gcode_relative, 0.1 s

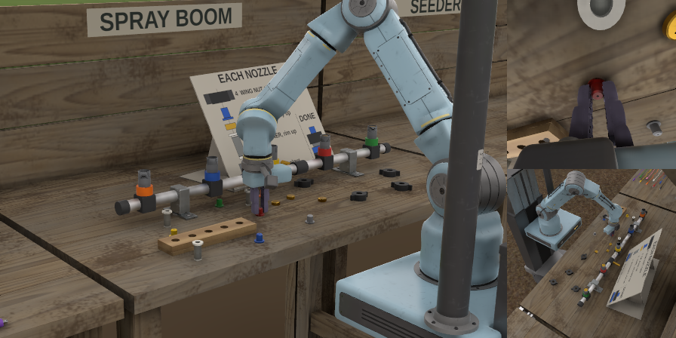R 485 149 838, 0 -1 -100, -16 -99 1, 12. Base. Camera -745 1193 1375, 74 -62 -27, -64 -77 1

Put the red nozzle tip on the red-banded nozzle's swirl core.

G91 G1 X0.1 Y-0.7 Z2.4 A0.0 B0.0 C0.0 S7.0
